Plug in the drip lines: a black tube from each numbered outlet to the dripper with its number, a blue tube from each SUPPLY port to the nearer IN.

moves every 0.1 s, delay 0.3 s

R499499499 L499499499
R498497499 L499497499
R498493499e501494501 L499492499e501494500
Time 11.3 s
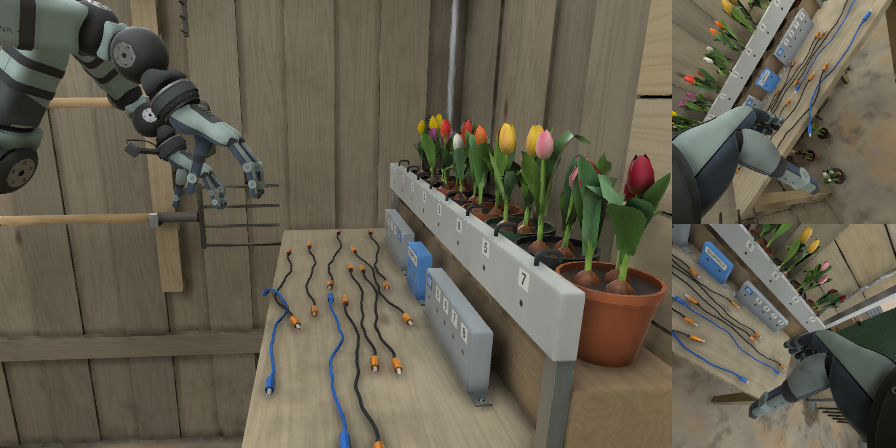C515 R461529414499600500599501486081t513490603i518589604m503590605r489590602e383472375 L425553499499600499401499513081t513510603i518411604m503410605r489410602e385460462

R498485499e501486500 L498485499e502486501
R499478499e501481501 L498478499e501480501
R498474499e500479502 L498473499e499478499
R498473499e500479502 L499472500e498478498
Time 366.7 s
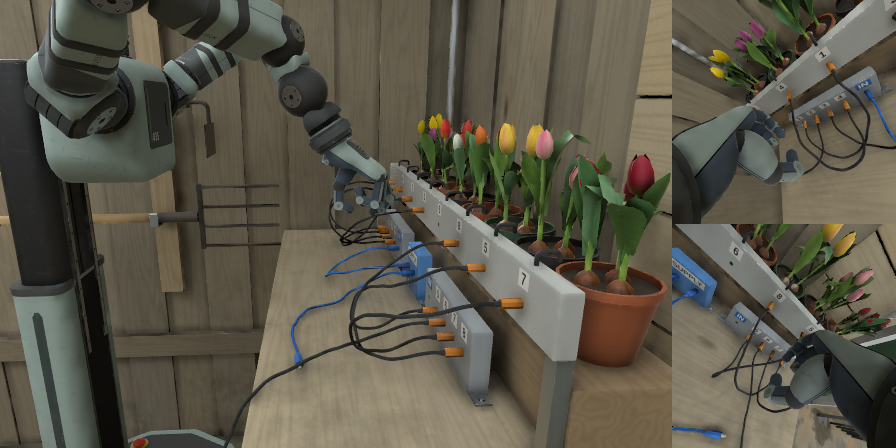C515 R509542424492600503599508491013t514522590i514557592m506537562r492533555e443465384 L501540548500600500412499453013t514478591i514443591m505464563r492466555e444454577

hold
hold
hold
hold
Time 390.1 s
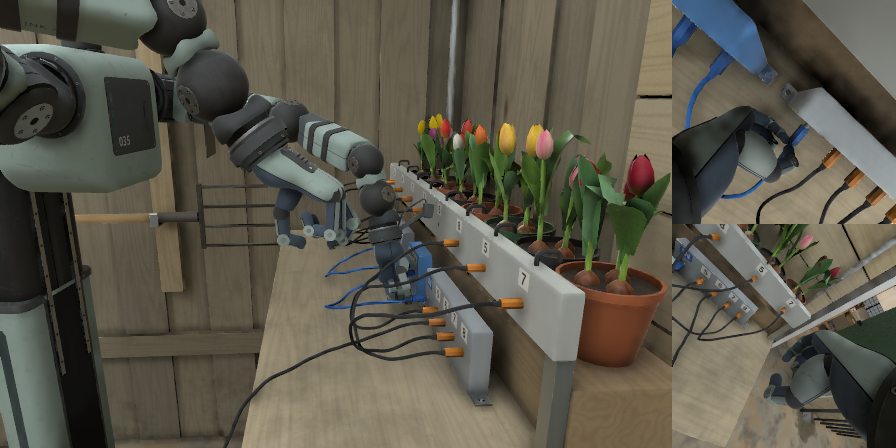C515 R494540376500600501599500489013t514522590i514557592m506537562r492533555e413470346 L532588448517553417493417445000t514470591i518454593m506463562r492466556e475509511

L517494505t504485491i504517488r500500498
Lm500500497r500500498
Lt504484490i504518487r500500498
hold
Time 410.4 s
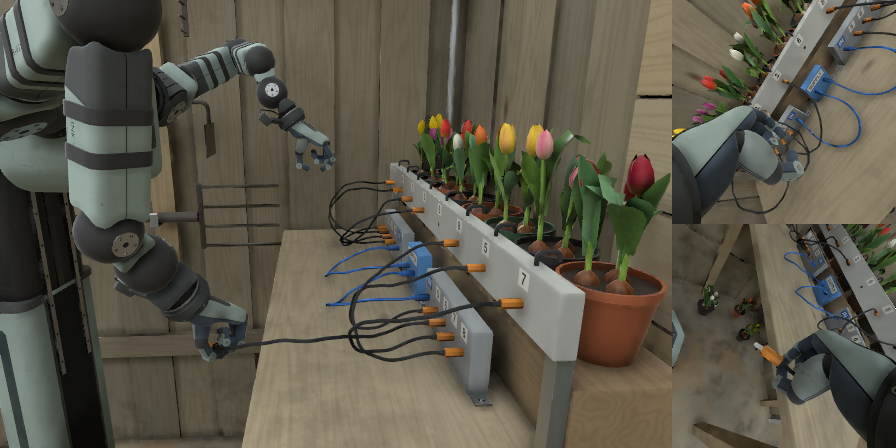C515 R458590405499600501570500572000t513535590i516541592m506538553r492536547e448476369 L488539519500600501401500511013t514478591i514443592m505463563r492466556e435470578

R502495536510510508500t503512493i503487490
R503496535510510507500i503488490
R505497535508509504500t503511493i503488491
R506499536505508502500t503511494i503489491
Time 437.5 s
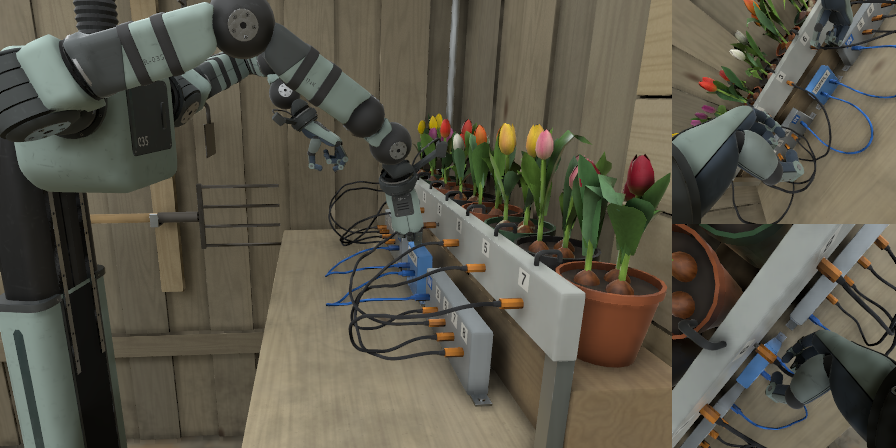C515 R538559472523551583509583446007t514525591i515554592m505537562r492534555e467473424 L495539520500600501401500511013t514478591i514443592m505463563r492466556e442470578

Rt500501500i500495500
R500499499t500503500i500495499
R501499499t500504500i501495499
R502498499t500504500i501495499
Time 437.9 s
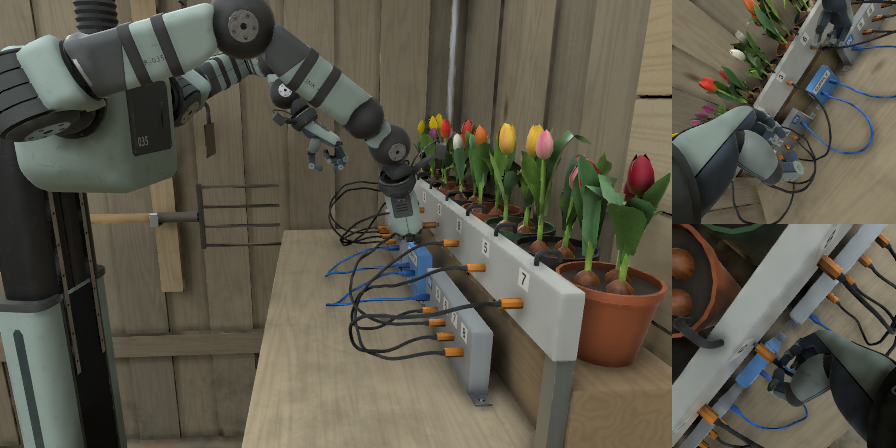C515 R538560472523551583509583446001t515529590i516548592m505537562r492534556e467473424 L495539520500600501401500511013t514478591i514443592m505463563r492466556e442470578

R504497499t500504500i500499500
R506496499t501504498i501495497
R507496498t502511493i502488492m500500498r500500498
R506497498t504518488i504482486m500500497
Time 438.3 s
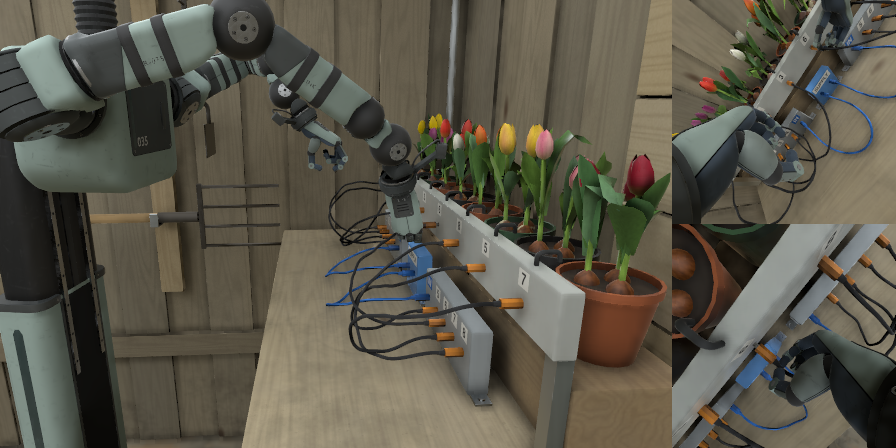C515 R538560472523552583509583446000t514531591i516545593m505537562r492534556e467473424 L495539520500600501401500511013t514478591i514443592m505463563r492466556e442470578

Rt504519487i504481485r500500497
Rt504518488m500500497
Rr500500498
Rm500500497r500500498
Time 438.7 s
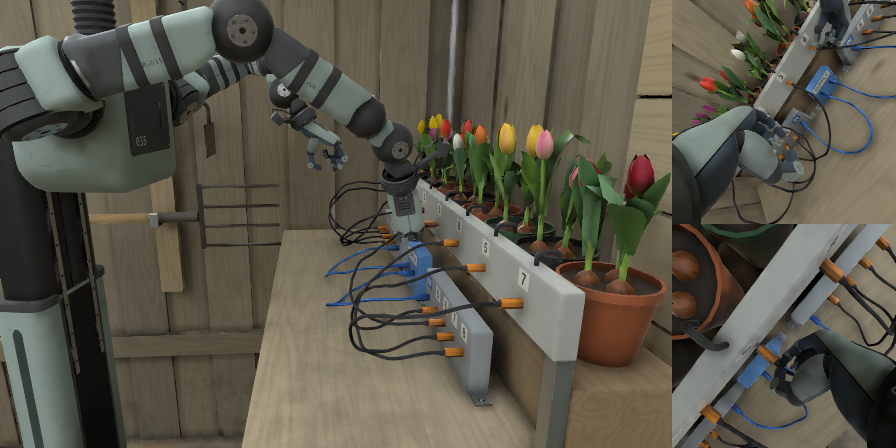C515 R539559472522552583509583446000t514532590i516545592m505537560r492534554e468475424 L494539520500600501401500511013t514478591i514443592m505463563r492466556e442470578

Rr500500498
Rm500500497r500500498
R508496498r500500498
R510496498t504517490m500500498r500501498
R512496498m500501498r500501498
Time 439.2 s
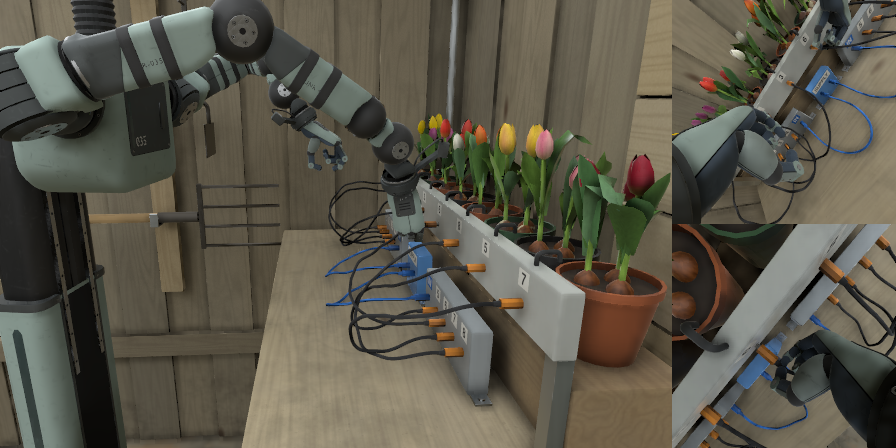C515 R539559472522552583508583446000t514533589i516545592m505537556r492534551e468475424 L494539520500600501401500511013t514478591i514443592m505463563r492466556e442470578

R515496498
R517496498r500501499
R518495498
R516496498r500501499
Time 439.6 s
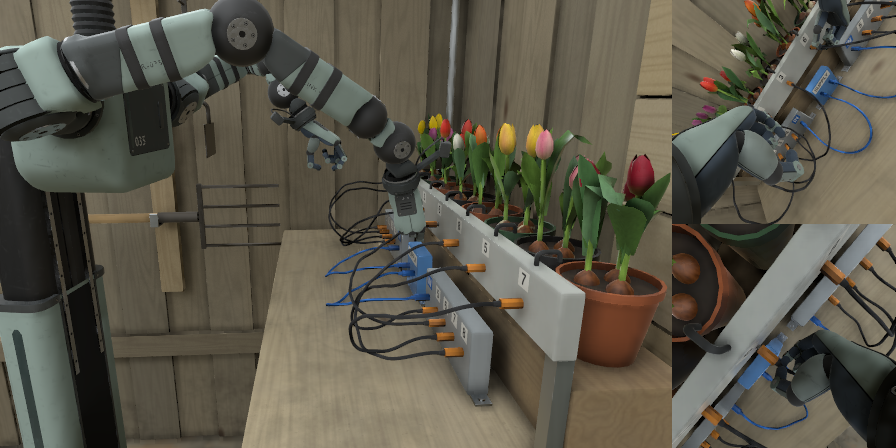C515 R539559472522552583508583446000t514533589i516545592m506537554r492535548e468476424 L494538520500600501401500511013t514478591i514443592m505463563r492466556e442470578

hold
hold
hold
R511495497
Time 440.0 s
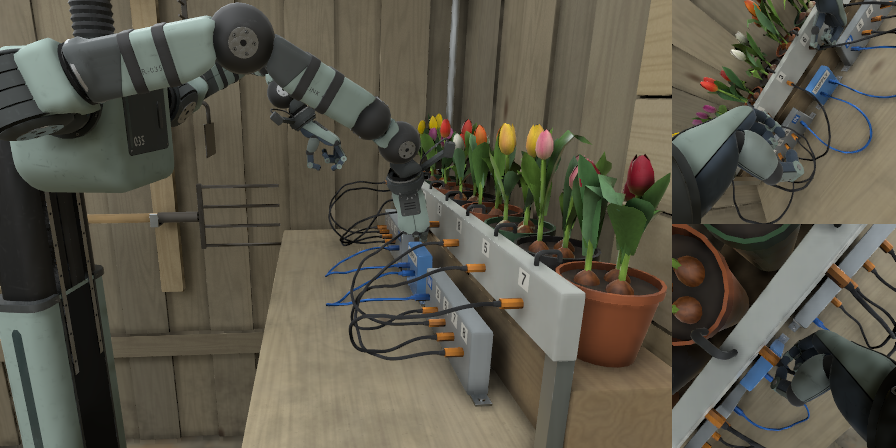C515 R541559472521552583508583445000t513533589i516545592m505538553r492536547e468478425 L494539520500600501401500511013t514478591i514443592m505463563r492466556e442470578

R508496498t503512493i503487490m500500502r500499502
R506496498t502500499i501500497m500499506r500498505
R503496499t501491502i499510499m500500507r500499506
R501497499t501488503i499511500m500499507r500500505
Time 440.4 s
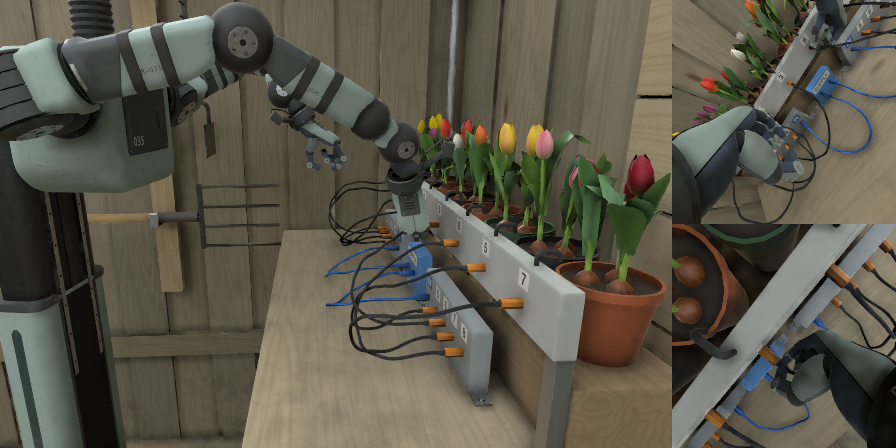C515 R541559472522552583508583445000t513533589i516545592m505538553r492536547e468478425 L494538520500600501401500511013t514478591i514443592m505463563r492466556e442470578

R495499499t501490502i498510500r500499504
R489496495t500496500i499505500
R487492490i500501500 L496498499
R487491487499499500500i500499500
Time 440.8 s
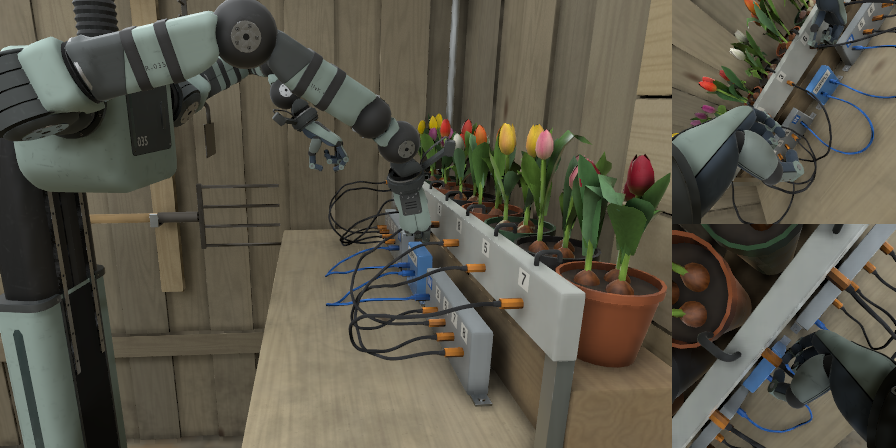C515 R542559472523551583509583446007t514526590i515553591m506537560r492535553e468476424 L495539520500600501401499511013t514478591i514443592m505463563r492466556e443470578

R486492487497497501500
R485493489493493501500
R483494491490490502500e492487513
R481495493488488502500e491488516
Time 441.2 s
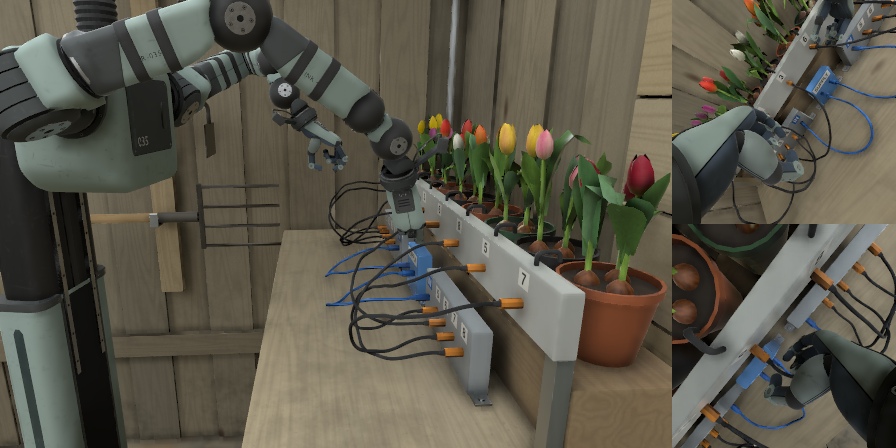C515 R538557469523552582509583445012t514522590i514558591m505536562r492533555e466470422 L495539520500600501401500511013t514478591i514443592m505463563r492466556e442470578

R480494494487486502500e492489512
R480493493486486501500e492489508
R482492492487487500500e492489505
R488495494492492500500e498495497
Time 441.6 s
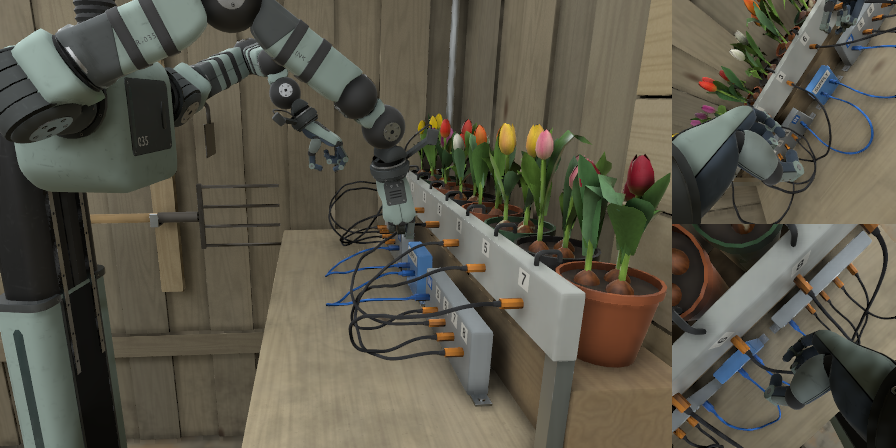C515 R531555465511563577515576436012t514522590i514557591m505536562r492533555e463463426 L495539520500600501401500511013t514478591i514443592m505463563r492466556e442470578

Re505503488
Re508508484
R500499499500500500500e508510484
Re508511485
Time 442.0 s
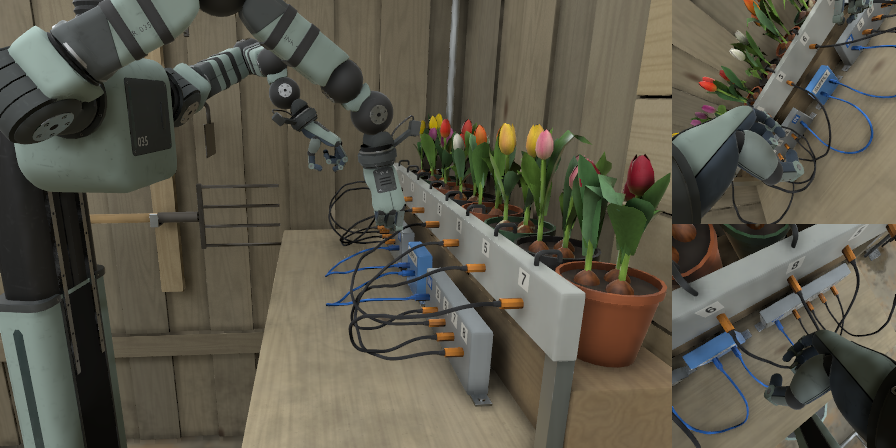C515 R524552462498575566527564428012t514522590i514557591m505536562r492533555e460458427 L495539520500600501401500511013t514478591i514443592m505463563r492466556e442470578

Re509512486
Re509514487
Rt500499500i500501500e509516488
R495497496496496499500t499495500i499504500
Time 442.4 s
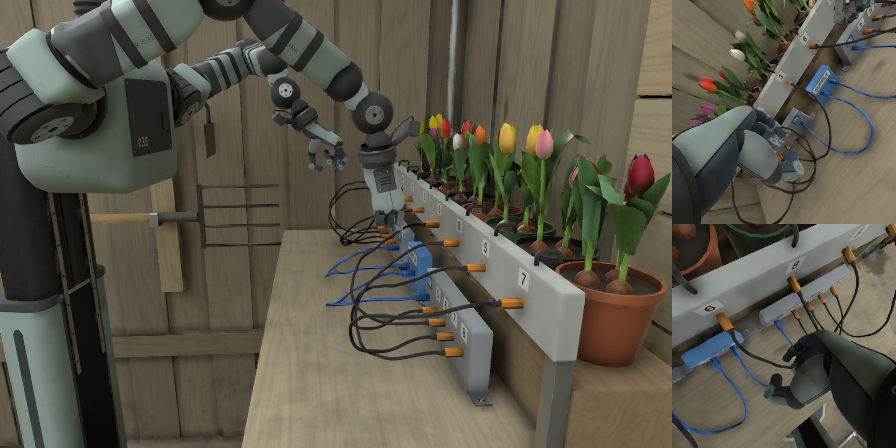C515 R524552462497575566527564428012t514522590i514557591m505536562r492533555e463461420 L495539520500600501401500511013t514478591i514443592m505463563r492466556e442470578

R487492491491491499500t499492501i499507500e496493503
R482488488487487498500t498490500i499510500
R481486486487486498500t499491501i499509501
R482486485487486497500
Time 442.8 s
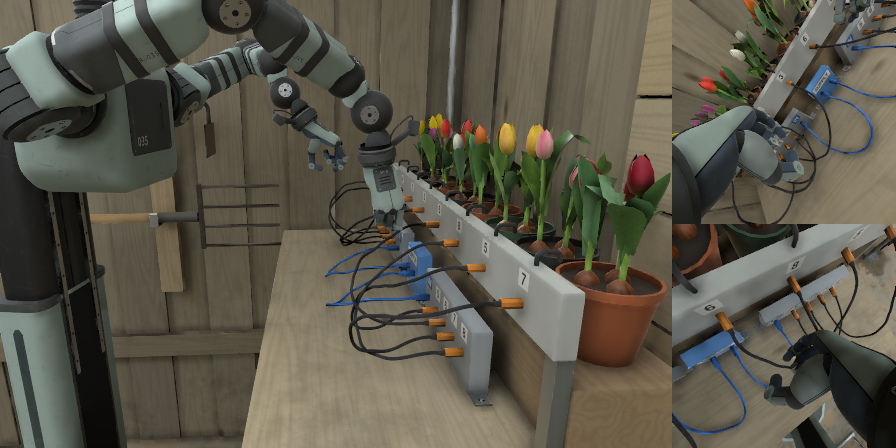C515 R523552461496577564528563427014t514520590i514559591m505536562r492533555e465465415 L495539520500600501401500511013t514478591i514443592m505463563r492466556e442470578

R483487485487487496500
R484488486487487496500
R484488486487486495500t500499500
R483487486487486495500
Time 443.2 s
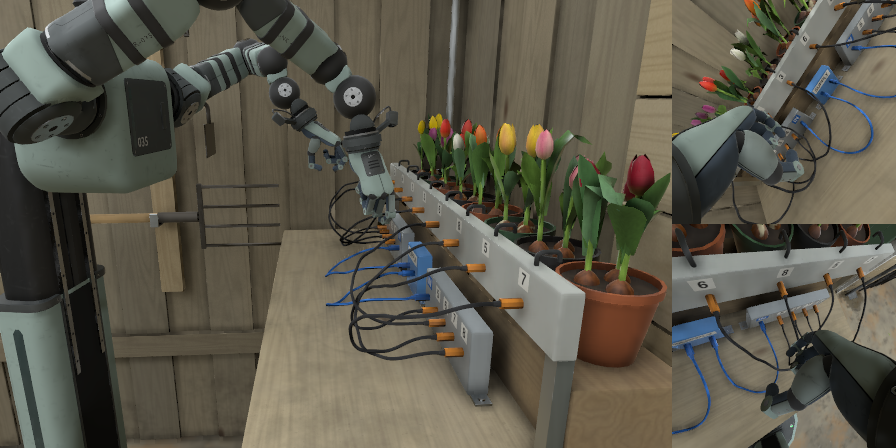C515 R516547455488587547545547424031t512509591i513569592m505536562r492533555e460457417 L495539520500600501401500511013t514478591i514443592m505463563r492466556e442470578

R482487486488487494500
R483488487488487493500
R483488487489486493500
R483488487490487493500
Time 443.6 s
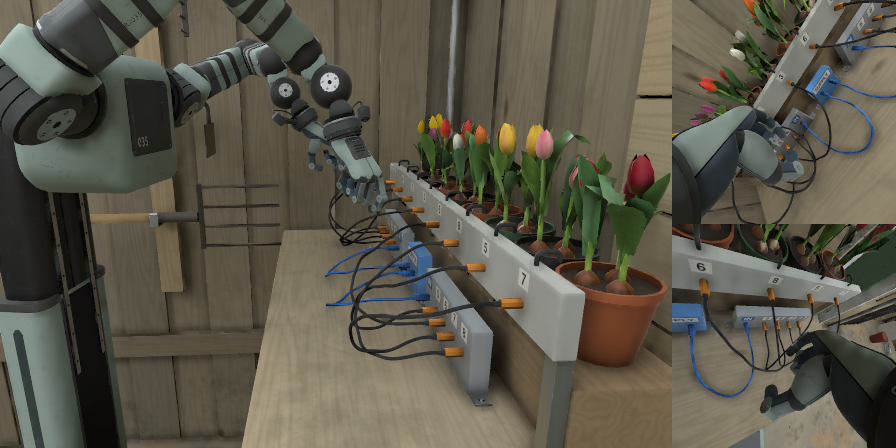C515 R509542449487595527563529428032t513508592i513570592m505536562r492533555e453448420 L495539520500600501401500511013t514478591i514443592m505463563r492466556e442470578

R485489487491488492500
R488492490493491494500
R491495493495494496500
R495497496
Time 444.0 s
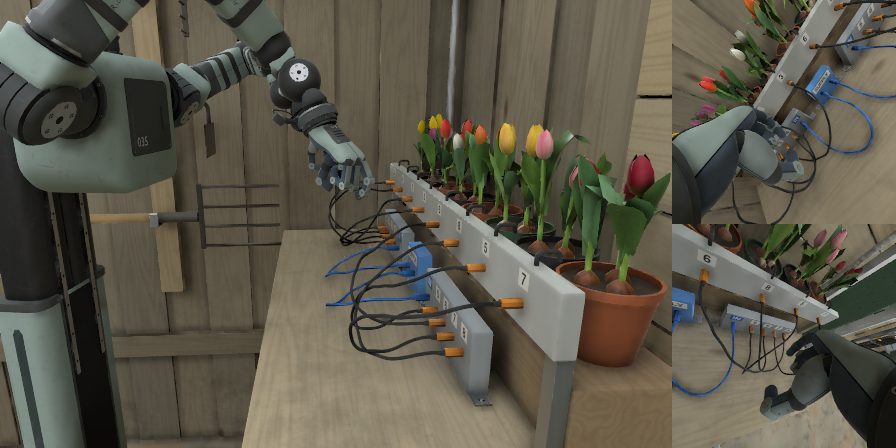C515 R502537443494599509578510439032t513508592i513570592m505536562r492533555e445441422 L495539520500600501401500511013t514478591i514443592m505463563r492466556e442470578

R498498498499499499500
R499499499
hold
hold
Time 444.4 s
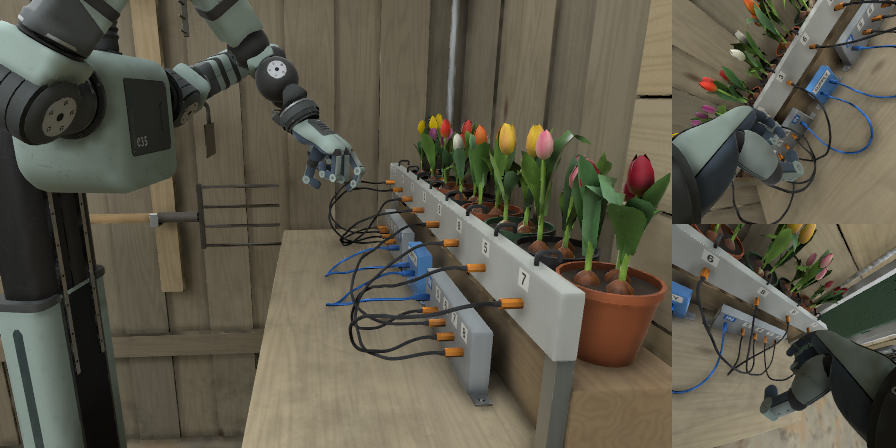C515 R499535440500600500585500447032t513508592i513570592m505536562r492533555e441438422 L495539520500600501401500511013t514478591i514443592m505463563r492466556e442470578

hold
hold
hold
hold
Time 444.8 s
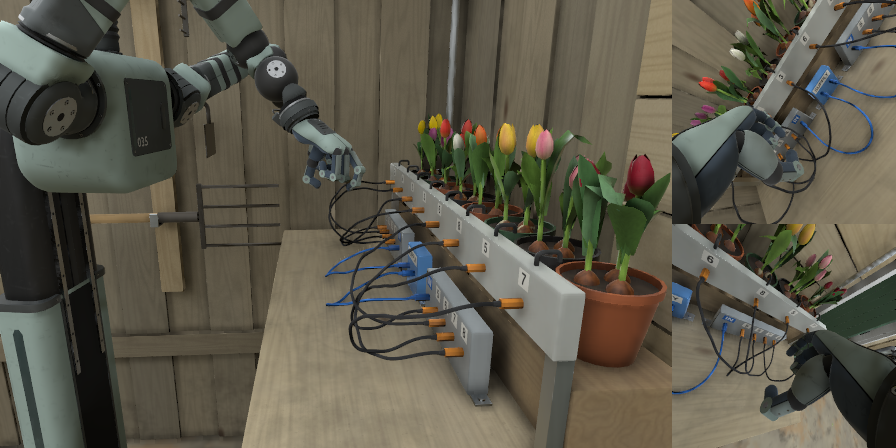C515 R499535440500600500585500447032t513508592i513570592m505536562r492533555e441437422 L495539520500600501401500511013t514478591i514443592m505463563r492466556e442470578

hold
hold
hold
hold
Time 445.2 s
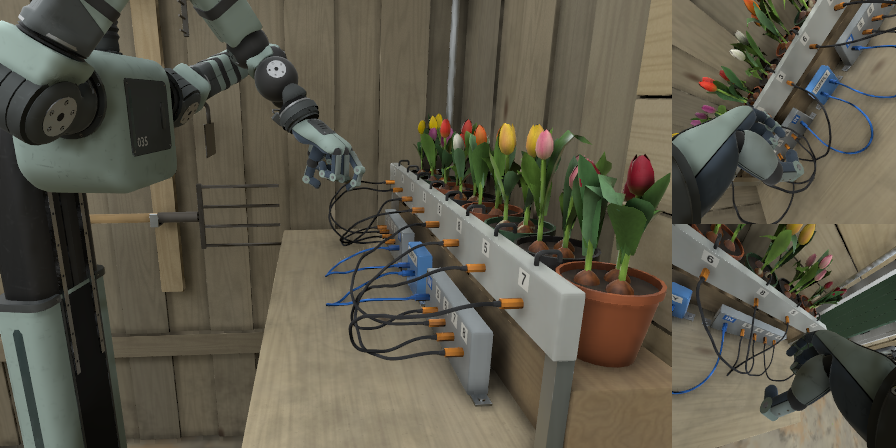C515 R499535440500600500585500447032t513508592i513570592m505536562r492533555e441437422 L495539520500600501401500511013t514478591i514443592m505463563r492466556e442470578

done
